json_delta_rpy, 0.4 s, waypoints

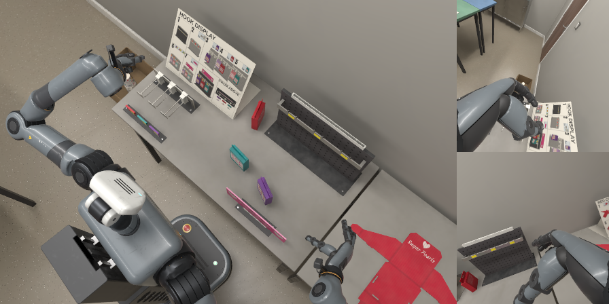R 474 -364 366, 25 74 -62, 93 -36 -6, 96, tips 17 -13 122, 29 106 123, 6 107 125, -18 107 121. L 382 461 468, 85 10 -51, 38 -79 48, 17, tips 17 -22 123, 25 -68 124, 6 -44 74, -13 -40 66. Base. Camera 176 -340 1584, 19 29 -94, 76 -65 -5

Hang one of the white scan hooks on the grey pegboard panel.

{"right": {"position": {"x": 5.8, "y": -106.6, "z": -5.6}, "rotation": {"roll": -1.3, "pitch": -1.7, "yaw": -3.6}, "thumb": {"thumb_x": 0.0, "thumb_y": 0.1, "thumb_z": 0.0}}, "left": {"position": {"x": -16.8, "y": 7.4, "z": -18.3}, "rotation": {"roll": -21.3, "pitch": -1.2, "yaw": 16.0}, "grip": 0.23, "thumb": {"thumb_x": 0.0, "thumb_y": 3.3, "thumb_z": 0.3}, "index": {"index_x": 0.4, "index_y": -5.6, "index_z": 1.1}, "middle": {"middle_x": 0.0, "middle_y": 1.0, "middle_z": 0.3}, "ring": {"ring_x": 0.0, "ring_y": 0.0, "ring_z": 1.0}}}
